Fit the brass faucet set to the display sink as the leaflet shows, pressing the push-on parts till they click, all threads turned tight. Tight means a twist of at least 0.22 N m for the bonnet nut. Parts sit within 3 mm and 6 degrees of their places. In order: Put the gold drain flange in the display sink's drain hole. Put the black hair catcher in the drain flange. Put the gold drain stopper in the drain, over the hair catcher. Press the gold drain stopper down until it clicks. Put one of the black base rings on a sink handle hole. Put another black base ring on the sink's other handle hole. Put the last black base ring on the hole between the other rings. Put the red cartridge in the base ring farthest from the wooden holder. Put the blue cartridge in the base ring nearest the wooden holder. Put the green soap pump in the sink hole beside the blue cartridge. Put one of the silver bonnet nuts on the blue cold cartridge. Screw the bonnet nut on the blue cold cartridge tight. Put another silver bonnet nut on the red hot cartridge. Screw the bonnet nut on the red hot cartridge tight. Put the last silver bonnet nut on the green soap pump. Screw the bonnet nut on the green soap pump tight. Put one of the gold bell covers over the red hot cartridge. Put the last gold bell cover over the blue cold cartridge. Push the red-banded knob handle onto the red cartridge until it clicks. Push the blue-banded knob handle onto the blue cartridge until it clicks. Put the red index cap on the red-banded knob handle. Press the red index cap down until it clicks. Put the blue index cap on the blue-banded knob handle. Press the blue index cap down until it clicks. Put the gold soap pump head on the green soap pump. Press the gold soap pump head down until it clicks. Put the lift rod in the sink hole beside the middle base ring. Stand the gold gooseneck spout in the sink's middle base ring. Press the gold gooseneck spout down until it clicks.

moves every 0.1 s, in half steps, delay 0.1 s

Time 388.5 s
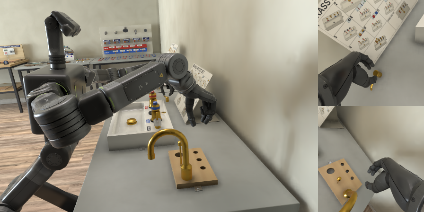C519 R527573420500600500588499548027t515526625i524568626m506568625r490541566l479539560e442545367 L506614642501600499407501537028t515475624i524431625m506432626r490460566l479461560e415571622

L497538499
L497534499
L497522499
L498510501
hold
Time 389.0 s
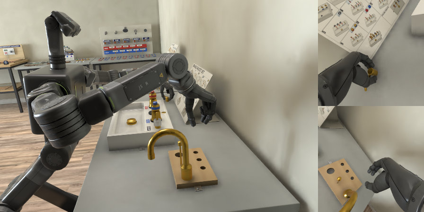C519 R526573420500600500588499548027t515526625i524568626m506568625r490541566l479539560e442545367 L506622642501600499409501540028t515475624i524431625m506432626r490460566l479461560e416574621

hold
Lt500498500i500502500m500504499
Lt500496500i500504500m500506499
Lt500496500i500504500
Lt500496500i500504500m500505500
Lt500496500i500504500m500504500
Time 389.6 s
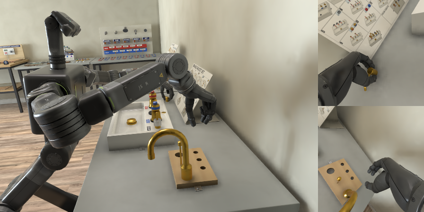C519 R526573420500600500588499548027t515526625i524568626m506568625r490541566l479539560e442545367 L506623642500600499408501540021t515472624i524435625m506437625r490460566l479461560e417574620

Lt500501500i500504500m500499500
Li500505500
Lt500498500i499500500m500501500
Lt501492498i499501499m500504499r500500499l500500499
Lt501490498i499501499m500505499r500500497l501500497
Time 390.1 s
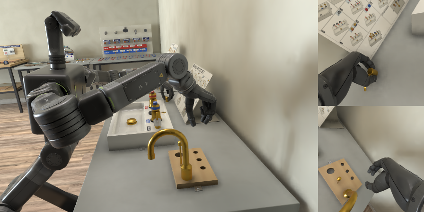C519 R526573419500600500588499548027t515526625i524568626m506568625r490541566l479539560e442545367 L506623642501600499408501540019t515472625i524438626m506438625r490460566l479461560e417574620

Lt500492498
Lt500492498i500504499r500500497l501500497
L498494496t500491498m500505498r500500497l501500497
L498474496500498500500
L499450494500492500500i499504499r500500497l500500498
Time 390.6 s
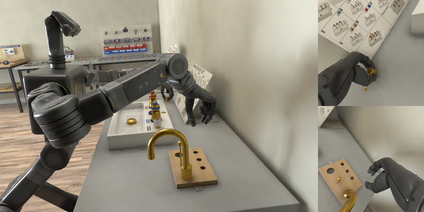C519 R527573420500600500588499548027t515526625i524568626m506568625r490541566l479539560e442545367 L506622642500600499408501540017t515470624i524438625m506438625r490460561l479461556e416574620

L497422481500484500500r500500497l500500498
L494408460500480500500m500506498l500500498e461462521
L493406438502476499500t501490497i499505498r500499498l500499498
L491418421500476500500t501488497
L489432406500474500500i499506498m500507497r499499499l500499499
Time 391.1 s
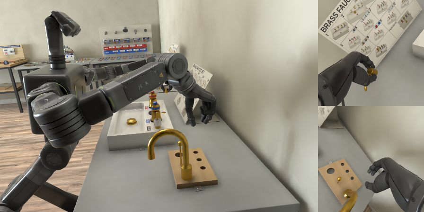C519 R526573420501600500588499548027t515526625i524568626m506568625r490541566l479539560e441545367 L505602633501600500403501525016t515470624i524438625m506439625r490460558l479460553e409567625

L488442399500474500500r499499499l500499499
L490450394498474501500
L489454392497474499500i499505499r500499499l500499499
L489456388497476499500
L486458391500476500500
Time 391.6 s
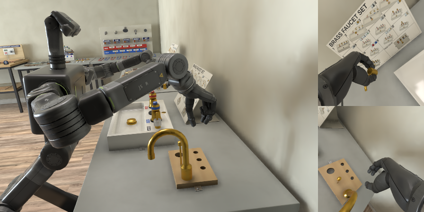C519 R527573419500600500588499548027t515526625i524568626m506568625r490541566l479539560e442545367 L503589606501600500400501502016t515470624i524438625m507439625r490458557l478459551e405563626

L488458390500474500500r500498499
L489458392498474501500
L490460394498474501500e576494472
L488460390500474500500
L487458389500474500500
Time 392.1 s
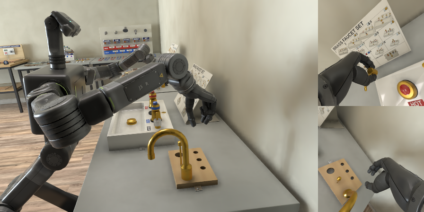C519 R527573419500600500588499548027t515526625i524568626m506568625r490541566l479539560e442545367 L500579578501600500402501479016t515470624i524438625m507439625r490457556l478458551e419564622

L487458389498476501500e596474443
L487458393498476501500e587446441
L487458393501474502500e580424438
L487458393501474502500e574408428
L487460393500474500500e563402420
